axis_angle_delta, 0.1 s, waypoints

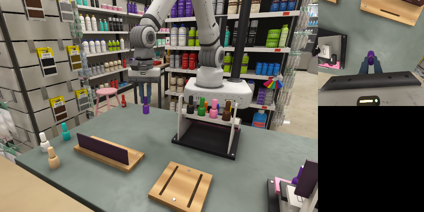R 486 -221 136, 0 0 -100, 14 -99 0, 14. Base. Camera 1072 13 366, -88 -27 -38, -29 96 -1

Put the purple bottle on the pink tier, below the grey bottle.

position: -1.7 4.4 1.2; rotation: 0.02 0.01 -1.00 19.5; gripper: 0.0
base: 0.0 0.0 0.0
